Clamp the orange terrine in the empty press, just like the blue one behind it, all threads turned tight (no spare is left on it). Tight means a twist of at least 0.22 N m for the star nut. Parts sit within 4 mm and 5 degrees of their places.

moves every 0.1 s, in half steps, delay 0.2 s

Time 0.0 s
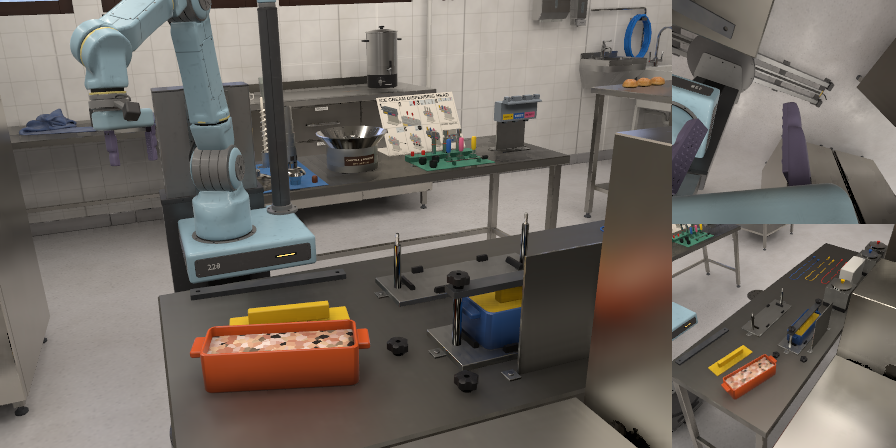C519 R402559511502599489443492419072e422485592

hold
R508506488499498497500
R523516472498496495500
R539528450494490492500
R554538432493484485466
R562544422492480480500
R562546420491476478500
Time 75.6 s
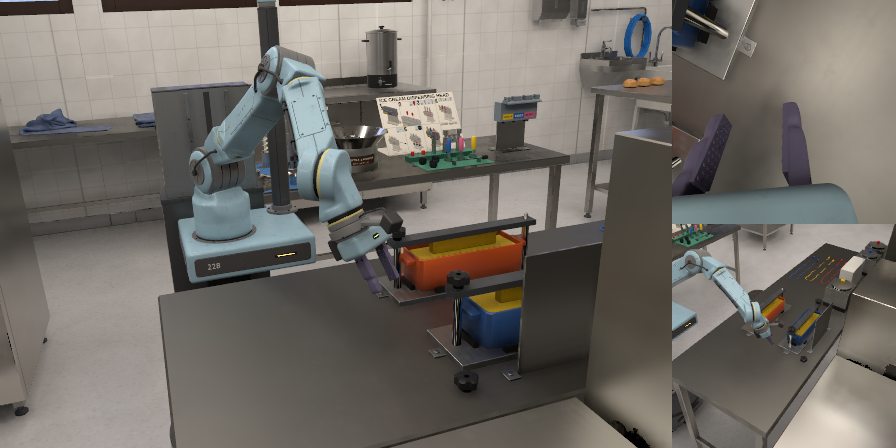C519 R517604458541587472445498416048e479525547

R480530402483506477500
R478530401484506479500
R478530401485506482500
R481528410488504485500
R485520429491502488500
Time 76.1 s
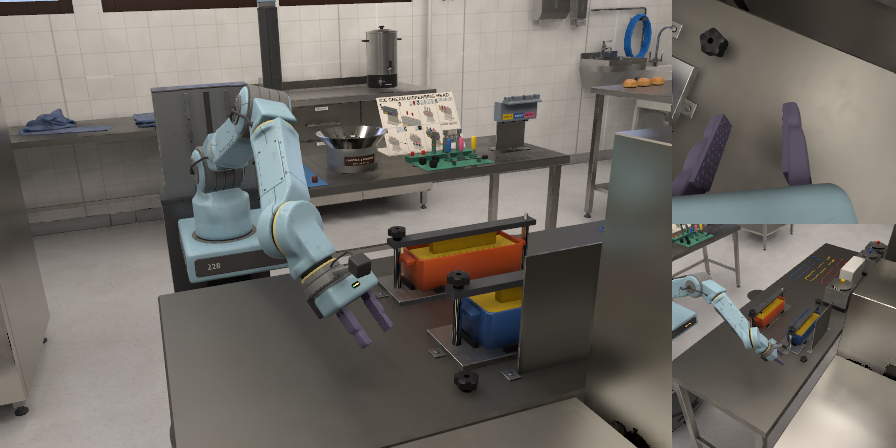C519 R511612432554572457440498420048e468541529

R490514452494502492500
R496506475
R501502492
hold
hold
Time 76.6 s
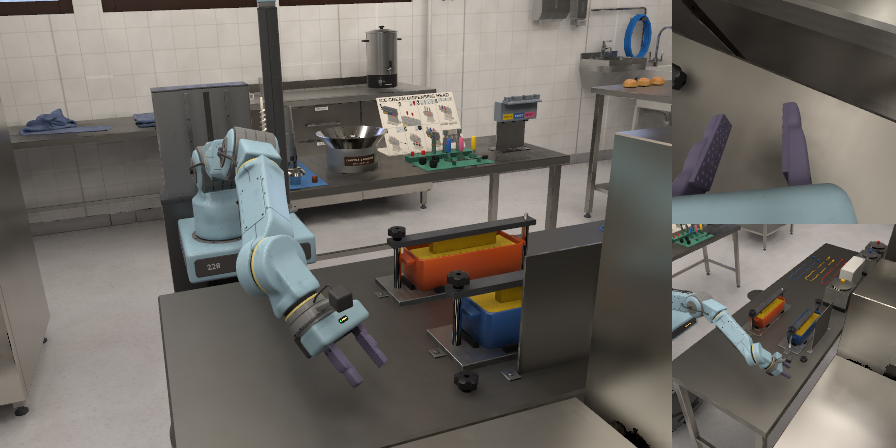C519 R508616418559566453438499421048e462559519

B500501500
B500508500
B500521500
B500536500
B500548500
B500554500
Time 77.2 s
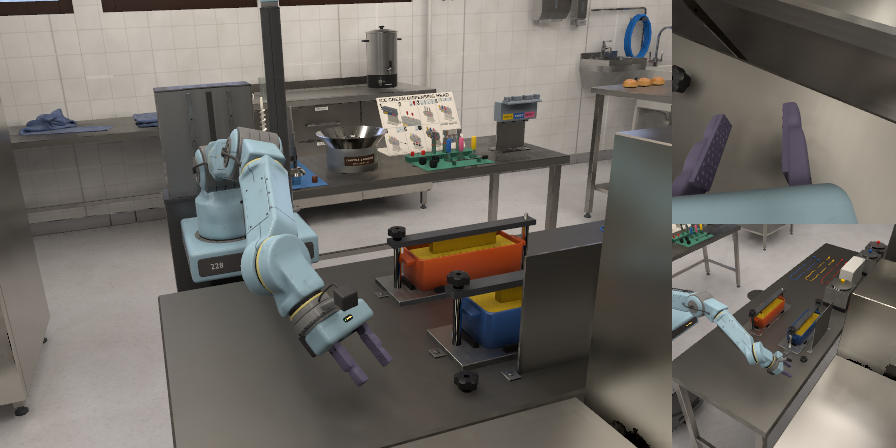C519 R511616419559565452438499422048e465559520

B500555500
B500551500
B500541500
B500528500
B500513500
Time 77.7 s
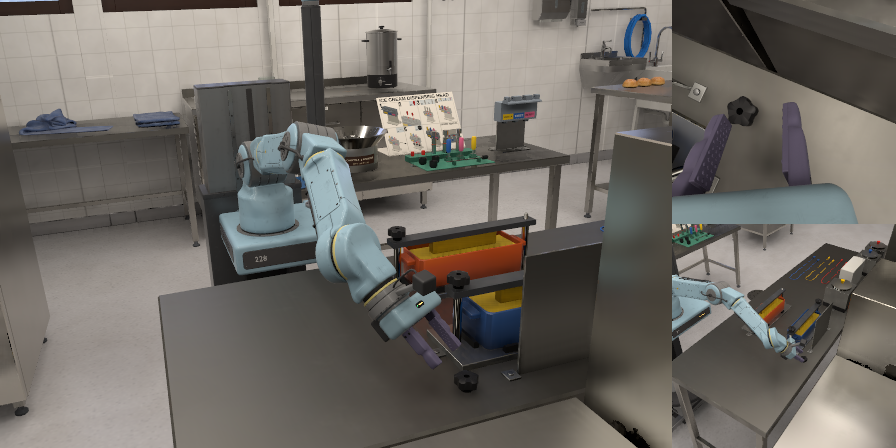C519 R538616428559566452438498421048e492559529

hold
hold
hold
hold
hold
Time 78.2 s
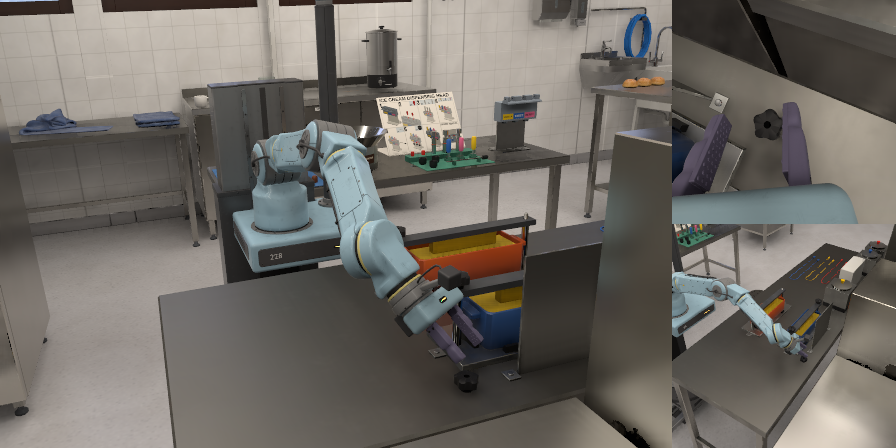C519 R545616430559566452438498422048e499559531

R502520501
R505542504
R505558504501502498500
R505558504
R503548503
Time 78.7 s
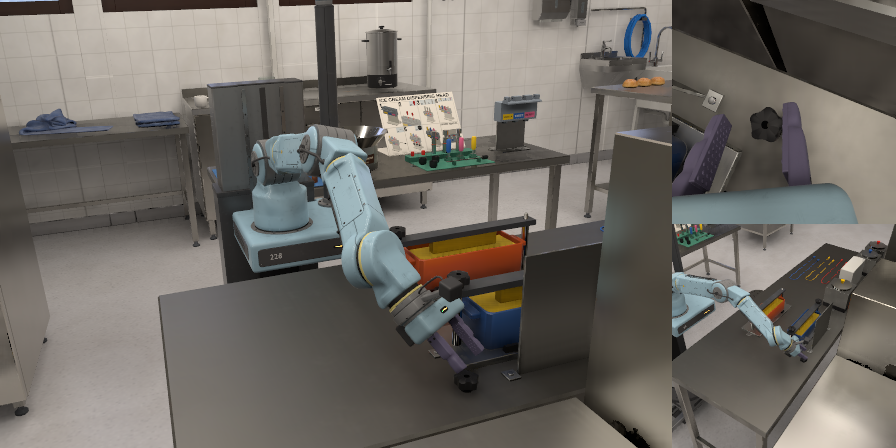C519 R545622430559565452438499422048e499561530

R505532504500500500460
R502516505500500500460
R504506506500500500460
R503500503500500500463
R502498501
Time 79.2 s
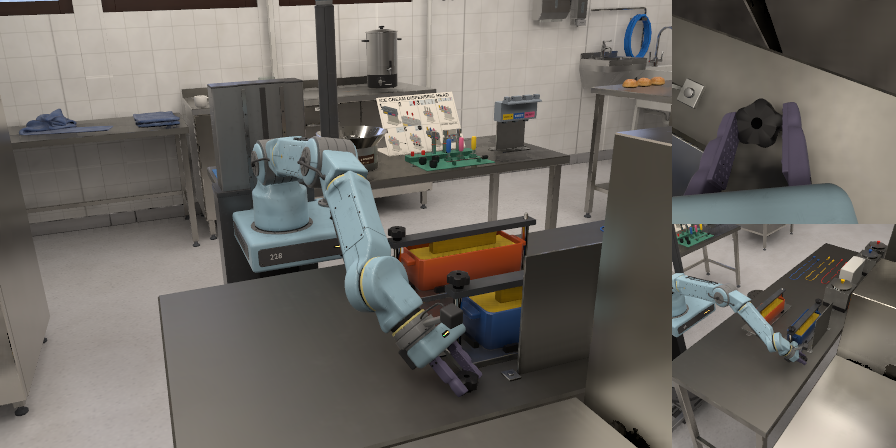C519 R546632432559565452437499422035e499566529

hold
hold
hold
hold
R500476500
R500450500500498500500
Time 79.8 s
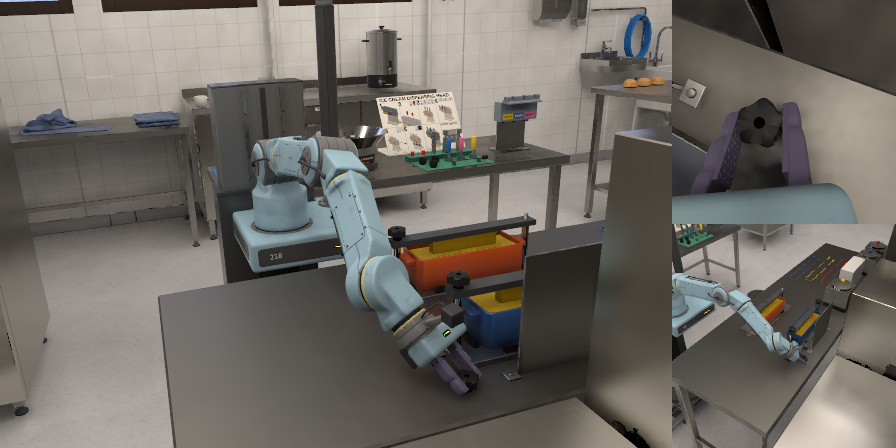C519 R547631432559565452437499422034e499566529

R502420505500492500500
R504402508500490500500
R507390515500488500500
R513390524500486500500
R519398536502484501500
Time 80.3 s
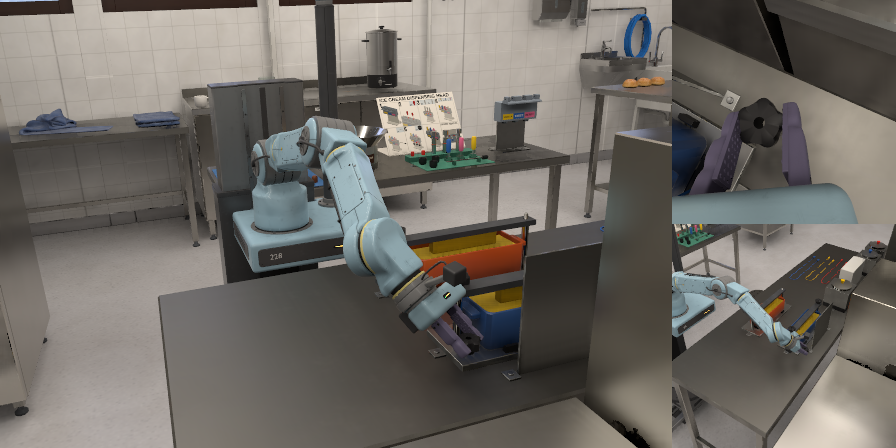C519 R547613433561565455442499419034e499557531

R527408550502484501500
R538418567500484500500
R544434579500482500500
R549452590500480500500
R549470594500480500500
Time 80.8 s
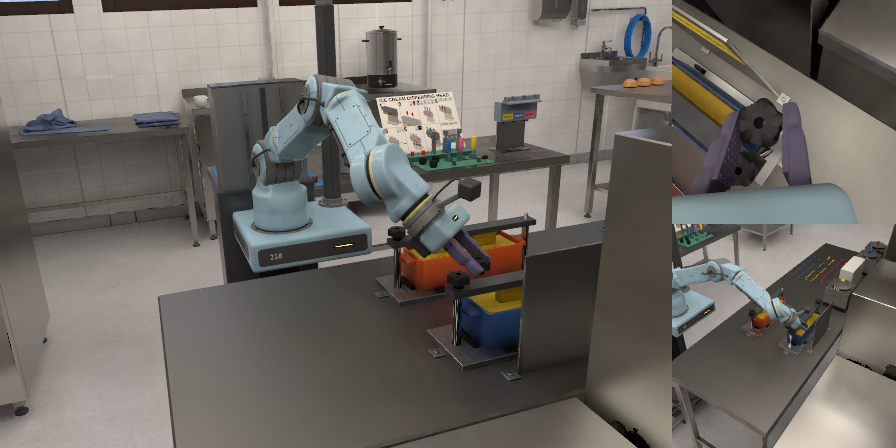C519 R554588446567565465454499411034e500538540

R552482597500480500500
R554490600502480501500
R555500602502480501500
R555506602500480500500
R554510600500480500500
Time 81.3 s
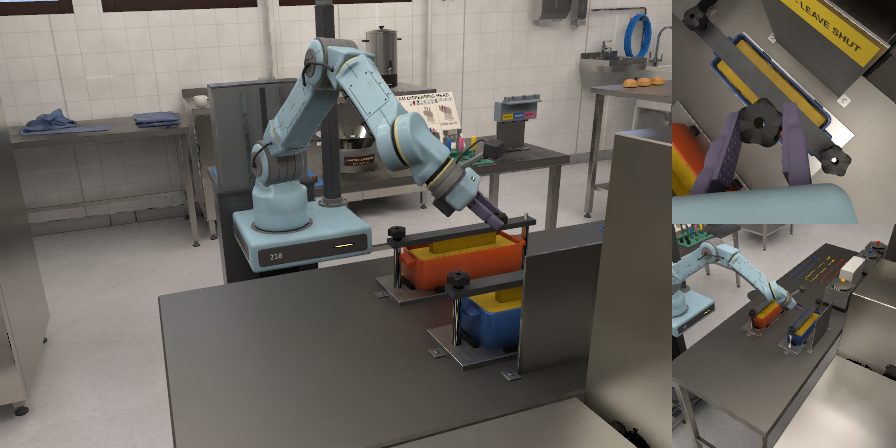C519 R568581472572565478471499404034e502521554

R554516600500480500500
R553520602502480501500e520482535
R552520599502480501500
R552524597500482500500
R552526597500484500500
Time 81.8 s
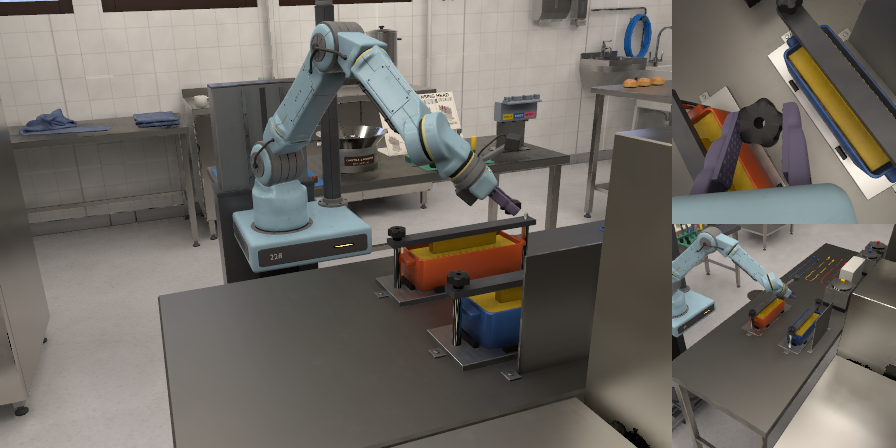C519 R583585500575565492490499401034e505513564

R552526599500484500500
R552528597500484500500
R547528593500486500500
R548528591500488500500
R538520571500492500500
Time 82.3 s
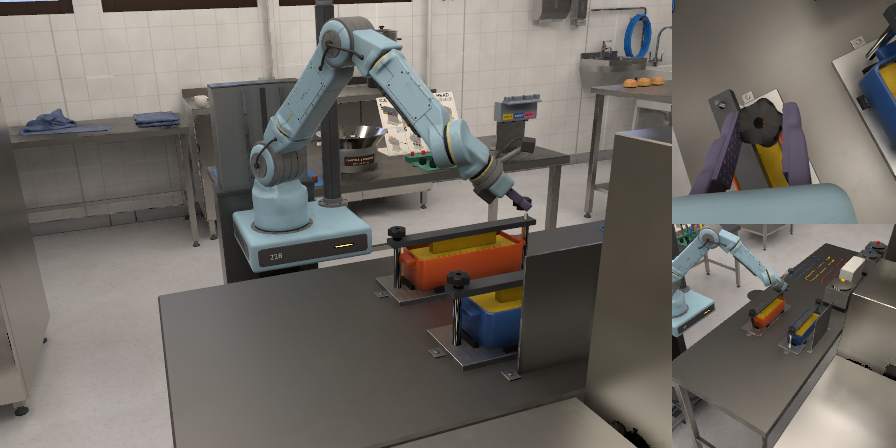C519 R597592526576565503505499400034e511511571

R526514547
R512506526
R503502510
R500500500500498500500
hold
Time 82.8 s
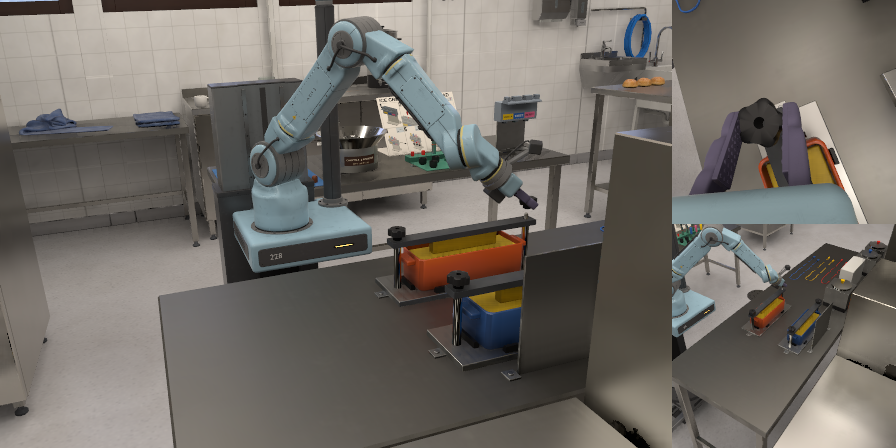C519 R605596540575565506510499400034e515512575

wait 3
R500502500
R498504499503500499500
R497506501
R497508501
R499508502
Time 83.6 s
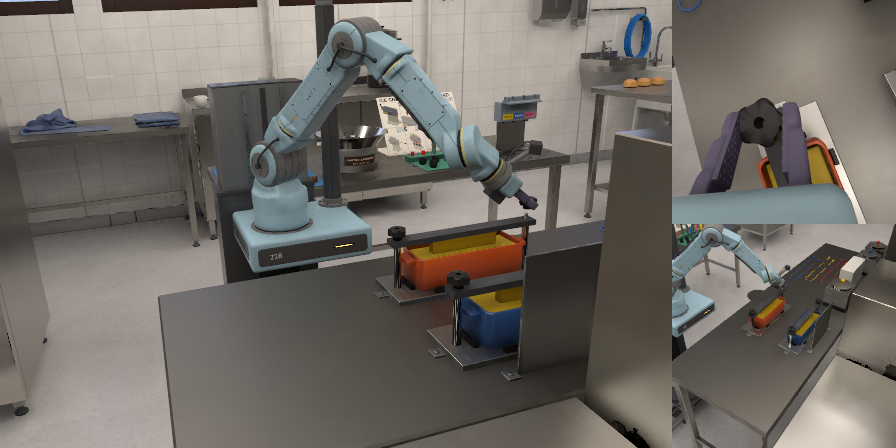C519 R604597540576565508511499401034e515512575

R500510500500502500500
R500510500
R500510500500500500500
R501508498
R500510500
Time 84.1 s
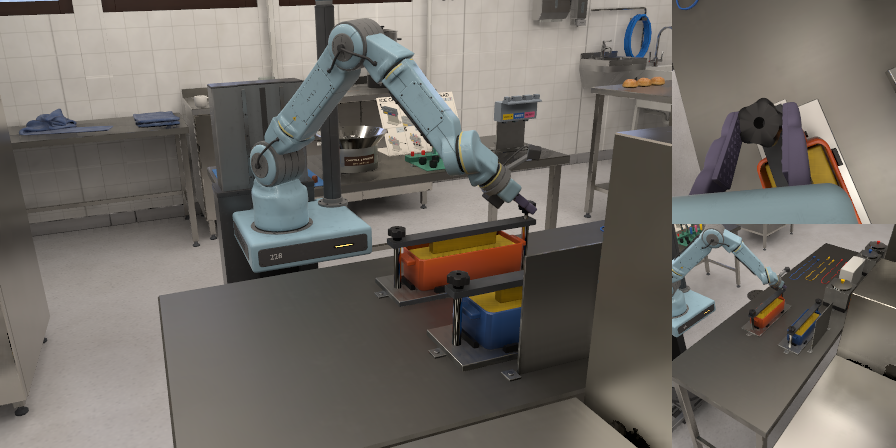C519 R604599541576565507510500400034e515513574

R500508500
hold
hold
R500500500502500501513
hold
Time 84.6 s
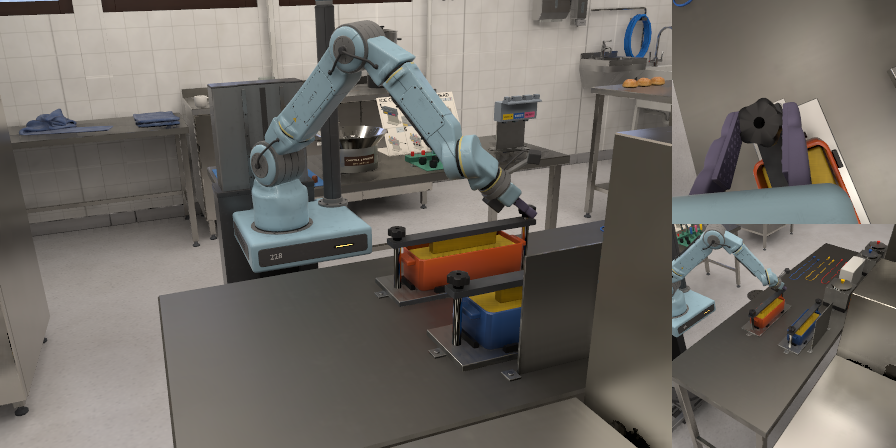C519 R604601540576565507510499400034e516514573

R499500502500500500500
hold
R500500500500496500500
R503500497500484506500e518510504
R506498494497468514500
